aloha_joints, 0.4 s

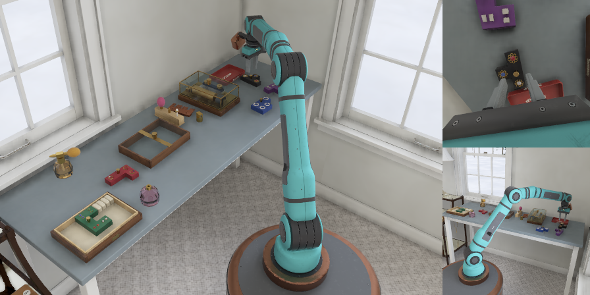R joints 18 30 71 0 79 -37, 908 -271 840, 0 0 -100, -34 94 0, 40. Base. Camera -862 846 1956, 70 -38 -61, -46 -89 2
[0.310, 0.528, 1.235, 0.002, 1.375, -0.654, 0.36, 0.000, 0.000, 0.000]

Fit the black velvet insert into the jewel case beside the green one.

[0.312, 0.536, 1.232, -0.001, 1.366, -0.657, 0.36, 0.000, 0.000, 0.000]
